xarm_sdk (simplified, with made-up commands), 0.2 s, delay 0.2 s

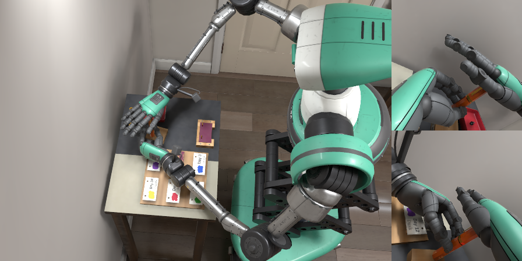R 587 -31 773, 26 40 -88, 50 72 47, 30, tips 56 103 74, 27 143 97, 4 153 102, -17 145 98, -40 123 85. L 577 -41 765, 17 -97 -18, -99 -17 -1, 10, tips 16 -32 125, 25 -58 126, 6 -57 126, -10 -43 57, -21 -39 53. Base. Camera 381 687 1988, 3 -52 -85, -99 -11 4
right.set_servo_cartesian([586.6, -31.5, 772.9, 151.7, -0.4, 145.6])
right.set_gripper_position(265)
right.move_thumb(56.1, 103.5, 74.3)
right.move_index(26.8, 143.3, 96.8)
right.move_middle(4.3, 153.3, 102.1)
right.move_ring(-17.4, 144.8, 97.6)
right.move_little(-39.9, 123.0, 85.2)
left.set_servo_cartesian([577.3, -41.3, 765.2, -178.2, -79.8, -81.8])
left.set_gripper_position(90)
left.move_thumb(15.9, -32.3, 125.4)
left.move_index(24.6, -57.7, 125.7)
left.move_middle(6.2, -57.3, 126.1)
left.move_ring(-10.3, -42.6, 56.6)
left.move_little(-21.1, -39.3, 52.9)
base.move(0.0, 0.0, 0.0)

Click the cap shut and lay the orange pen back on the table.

right.set_servo_cartesian([586.9, -31.5, 754.4, 151.6, -0.4, 145.5])
right.move_thumb(55.9, 103.5, 75.1)
right.move_index(26.6, 143.5, 96.5)
right.move_middle(4.5, 152.5, 102.8)
right.move_ring(-17.4, 144.6, 97.9)
right.move_little(-40.4, 122.6, 84.8)
left.set_servo_cartesian([577.1, -41.4, 765.6, -178.2, -79.8, -81.8])
left.set_gripper_position(0)
left.move_thumb(18.2, -53.8, 118.2)
left.move_index(22.3, -47.5, 121.9)
left.move_middle(5.0, -45.7, 120.5)
left.move_ring(-10.6, -42.8, 56.1)
left.move_little(-20.7, -40.0, 52.7)
base.move(0.0, -0.1, 0.0)
